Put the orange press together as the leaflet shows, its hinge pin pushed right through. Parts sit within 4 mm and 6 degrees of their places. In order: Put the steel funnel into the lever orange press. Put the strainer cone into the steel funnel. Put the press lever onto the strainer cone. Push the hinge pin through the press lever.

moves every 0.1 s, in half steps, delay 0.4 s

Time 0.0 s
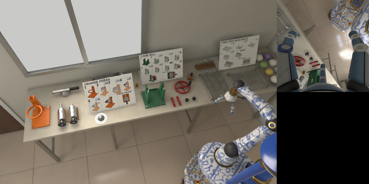C555 R674842465500600501435500424142t500418647i571541647m429541647e712784392

hold
R500496500
R500484500e500484500
R500470500e500468500
R500458500e500458500
R500448500e499456499
R500448500e499456499
R500456500e500458500
R500456500e500458500
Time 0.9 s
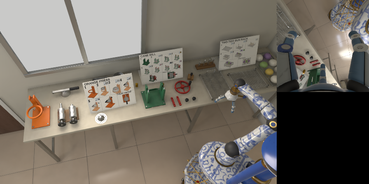C555 R674836465500600501435500424142t500418647i571541647m429541647e712779392

R500458500e500458500
R500458500e500458500
R500460500e500458500
R500460500e500458500
R500460500e500458500
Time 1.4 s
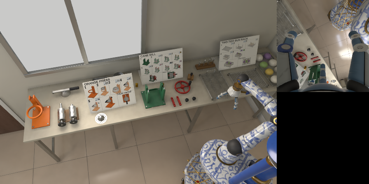C555 R674824465500600501435500424142t500418647i571541647m429541647e711767392

R500466500e501460501
R500480500e503470500
hold
hold
hold
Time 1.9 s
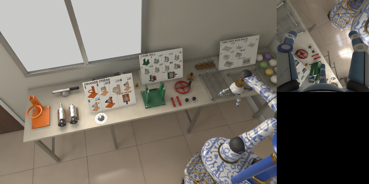C555 R674813465500600501435500424142t500418647i571541647m429541647e711756392

hold
hold
B501501500
B503504498
B507508495
B511513492
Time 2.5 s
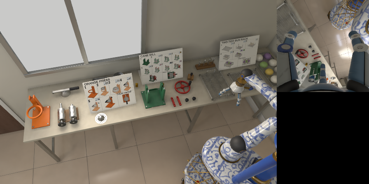C555 R674813465500600501435500424142t500418647i571541647m429541647e712755392

B515518489
B519522487
B522526484
B526530482
B530535479
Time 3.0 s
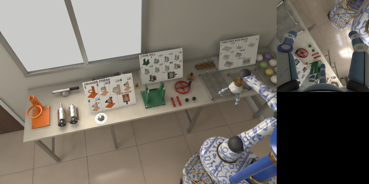C555 R669813464500600501433500425142t500418647i571541647m429541647e705755390

B533538477
B536541475
B538544473
B541547472
B543550470
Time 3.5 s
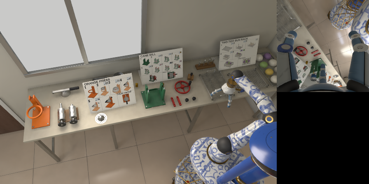C555 R656813462500600501429500430142t500418647i571541647m429541647e690755387

B545552469
B547553468
B548554467
B549556466
B549556466
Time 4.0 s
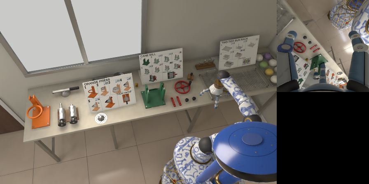C555 R633813460500600501422500438142t500418647i571541647m429541647e660755382

B549556466
B549556466
B549556466
B548554467
B546553468
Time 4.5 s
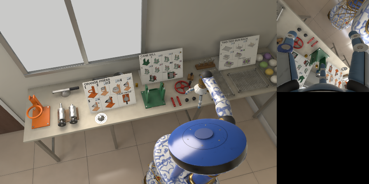C555 R604813461500600501414500449142t500418647i571541647m429541647e616755380

B545551469
B543549470
B541546472
B538544474
B535541476
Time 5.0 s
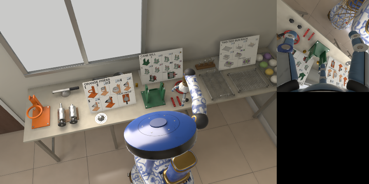C555 R578813466500600501408500460142t500418647i571541647m429541647e580755384

B532537478
B529533480
B525530482
B522526484
B518521487
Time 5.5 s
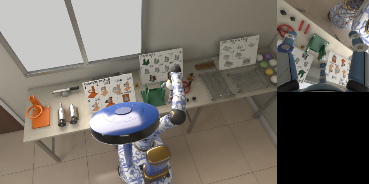C555 R558813472500600501405500469142t500418647i571541647m429541647e552755390

B514517490
B510512493
B506507496
hold
hold
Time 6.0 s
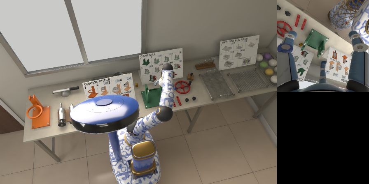C555 R547813476500600501403500474142t500418647i571541647m429541647e537755394

R498500498
R488498498t500504500i497498500m503498500
R476496497t500509503i489493504m511493504
R455492490500498500500t500502500i499499500m501499500
R433490487500496500500t500503501i495497502m505497502
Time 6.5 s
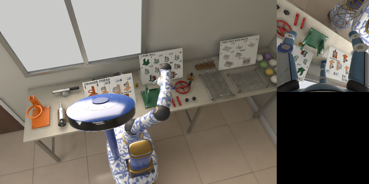C555 R545813476500600501403500475142t500418647i571541647m429541647e535755395

R414486482500496500500t500514502i481490503m519490503
R400486480500494500500t500500499i501501500m499501500
R393486484500494502500t500509502i488493502m512493502
R390486489498494502500t500491497i511506496m489506496
R391486499498494502500e484488516
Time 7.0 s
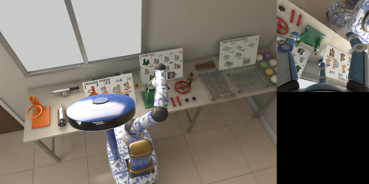C555 R531810474501600501404501473128t500426649i562535649m438535649e530752391

R390488507500494502500
R392490522501494504500
R394492536501494504500
R400496551502492502500
R411500565504492503500
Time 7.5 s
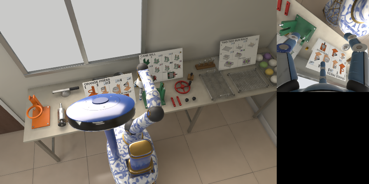C555 R502807472502600501406502467134t500424647i564537648m436537648e524749393

R423502578506494503500
R433504590508494503500
R442506597508494503500
R454506601508494503500
R463508606508496503500
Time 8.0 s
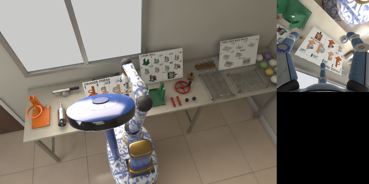C555 R477807486500600503408501462137t500423646i566538647m434538647e504742408

R471510609508496501500
R473510611508494501500
R475510612508494501500
R475512610508496503500
R475514610510496503500e475564596
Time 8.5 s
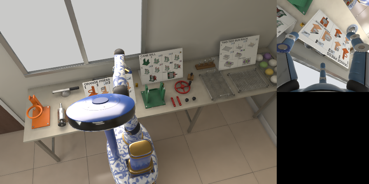C555 R465809513499600507410502457137t500423646i566538647m434538647e471747427

R475516610510496501500e487572599
R475522608508496501500e502580601
R479544596504496501500
R483570578502496500500
R487590553500498502500
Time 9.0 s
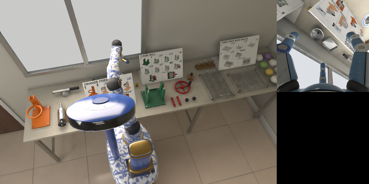C555 R458813542498599511412504453137t500423646i566538647m434538647e462764454

R492602531496498501500
R496608518496498499500
R496610514494500497500
R496608512494500497500
R496606512494500499500e489554523
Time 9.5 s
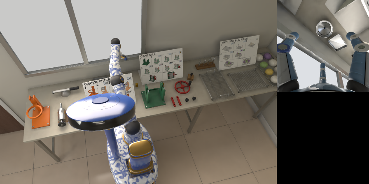C555 R454832559497600510413502451137t500423646i566538647m434538647e464783473

R497594510494500499500e491554521
R497578508496500499500
R499554506498500500500
R501534504498500500500
R500514502
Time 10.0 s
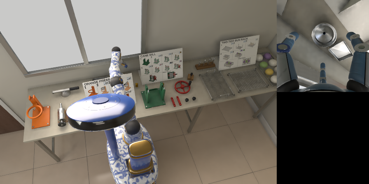C555 R453861562499600503413501451137t500423646i566538647m434538647e461796479

R500504500
hold
hold
hold
hold
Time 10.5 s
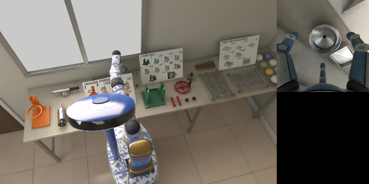C555 R453870563500600501413500451137t500423646i566538647m434538647e462801481

R499508496t500505500i498499499m502499499
R497522494t500507500i496498499m504498499
R495540493i496498500m504498500
R497552495t500503500i495497500m505497500
R498546498t500502500i495497500m505497500
R500530500
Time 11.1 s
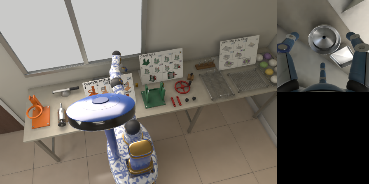C555 R452872562499600502413500451131t500427647i564537647m436537647e460801481

R500514500t500502500i495497500m505497500
R500504500t500503500i495497500m505497500
Rt500503500i495497500m505497500
Rt500504500i499500500m505497500
Rt500504500m501500500
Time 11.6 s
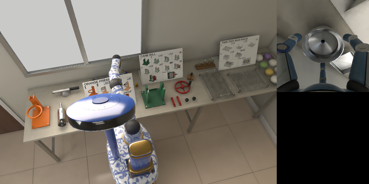C555 R452881562500600502413500451118t500431647i557533646m443533646e459804481

Rt500504500
Rt500500501i497499500m503499500
Rt500505501i489493501m512493501
Rt500512501i480488500m520488500
Rt500517500i476486499m524486499
Rt500517500i476488499
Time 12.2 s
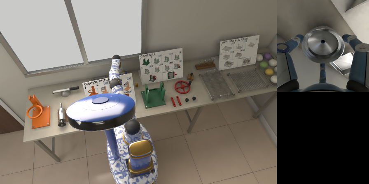C555 R452882562500600502413500451110t500436647i555531646m446530646e459804481

Rm523488499
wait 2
R500490500
R500476500
R500456500
R500438498
R499418496
R497404495
R493400491e505472491
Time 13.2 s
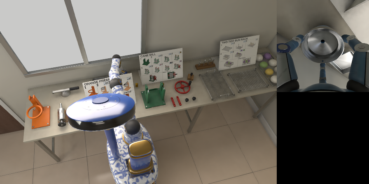C555 R452878562499600502413500451108t500437647i554530646m447530647e459802480

R490400485e502472488
R483400477e502468484
R482402471
R477406465
R471410458
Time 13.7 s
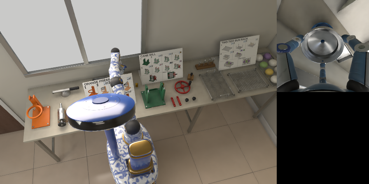C555 R451855560499600502413501451108t500437647i554530646m447530647e461793478

R466414451
R463420447
R458426440
R456432436
R455438433
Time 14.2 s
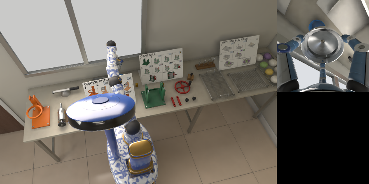C555 R444830551500600502413501451108t500437647i554530646m447530647e459781470

R453444433
R456456438e478472453
R465466449
R475478464
R485486478
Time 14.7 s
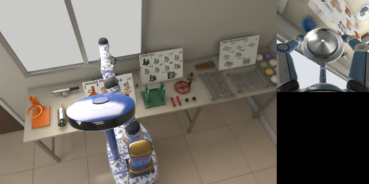C555 R433811535499600502413501451108t500437647i554530646m447530647e454769456

R493494489
hold
hold
hold
B500501500
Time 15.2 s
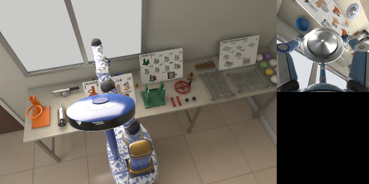C555 R426804524500600502413501451108t500437647i554530646m447530647e451765450

B500505500
Ri476489499m524488499 B500510500
B500515500
B500520500
B500524500
B500529500
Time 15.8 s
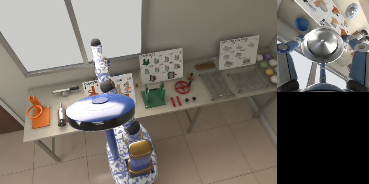C555 R424804523500600502413500451108t500437647i554530646m447530647e449765449

B500533500
B500538501
B500541501
B500544500
B500547500
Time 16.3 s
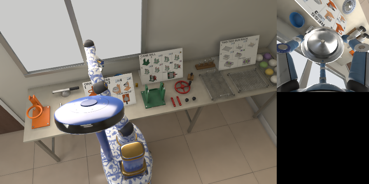C555 R410804520500600502413500451108t500437647i554531646m447530647e436765445

B499550501
B499552501
B500553500
B500553500
B500554501
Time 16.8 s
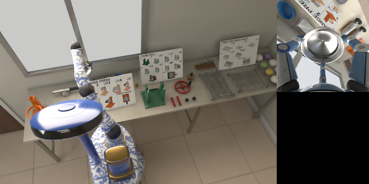C555 R386804514500600502413500451108t500437647i554531646m447530647e412765439

B500554501
B500553500
B499552500
B499551501
B500549501
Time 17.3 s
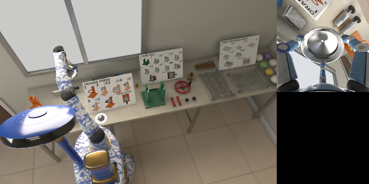C555 R358804506500600502413501450108t500437647i554531646m447530647e384765432

B500546500
B500543500
B500540501
B500536501
B499532500
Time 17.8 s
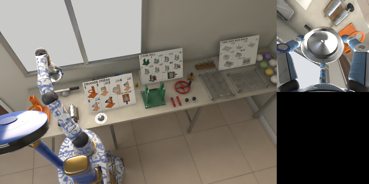C555 R334804500500600502413501450108t500437647i554531646m447530647e363765426

B499527500
B500522500
B500518500
B500513500
B500508500
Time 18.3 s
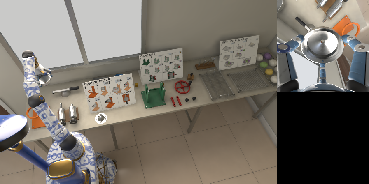C555 R314804494500600502413501450108t500437647i554531646m447530647e341765420

hold
Rm525489498
hold
hold
R493502491500502500500
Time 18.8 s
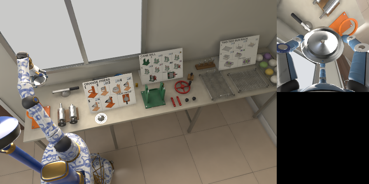C555 R308804493500600502413501450108t500437647i554531646m447530647e335765418

R487508478
R477514460500504500500
R466522443500508500500
R456530427500510500500
R449536416500512498500
